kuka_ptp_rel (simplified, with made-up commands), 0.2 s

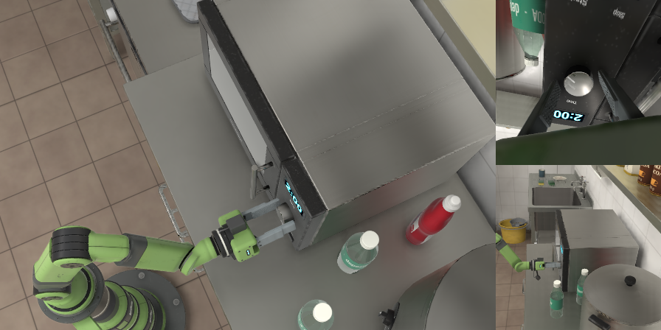R joints 38 19 123 138 63 -31, 476 -274 181, 95 -31 0, 28 83 -49, 68. Camera 176 -453 1374, 25 25 -93, 73 -69 1

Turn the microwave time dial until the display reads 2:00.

PTP_REL {A1 0.31, A2 -0.60, A3 0.88, A4 -0.41, A5 0.40, A6 -0.06}
